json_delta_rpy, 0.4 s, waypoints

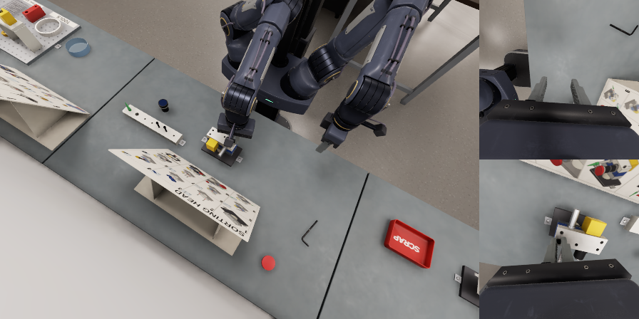R 507 57 967, 0 0 -100, 34 -94 0, 8. L 403 320 1057, 0 0 -100, 100 0 0, 48. Base. Camera 838 204 1648, -37 -13 -92, -50 86 9

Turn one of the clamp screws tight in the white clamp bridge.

{"right": {"position": {"x": -0.4, "y": 0.3, "z": 0.2}, "rotation": {"roll": 0.0, "pitch": 0.0, "yaw": -0.1}, "grip": 0.18}, "left": {"position": {"x": -0.1, "y": 0.1, "z": 0.0}, "grip": 0.43}, "base": {"forward": -0.1, "left": 0.2, "turn_left": 0.0}}
